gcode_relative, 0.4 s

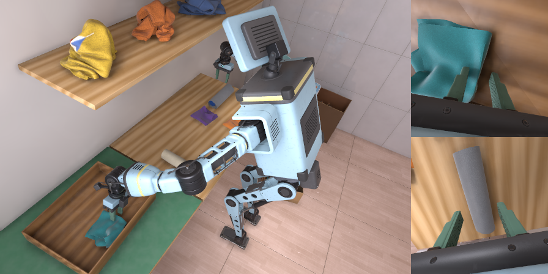R 491 -328 163, 0 0 -100, 100 1 0, 59. L 417 712 36, -4 22 -98, 7 -97 -22, 36. Base. Camera -139 1115 1149, 31 -65 -69, -85 -51 10

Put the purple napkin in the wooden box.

T2 G91 G1 X2.7 Y-9.6 Z23.5 A-0.4 B-0.2 C0.0 S35.6
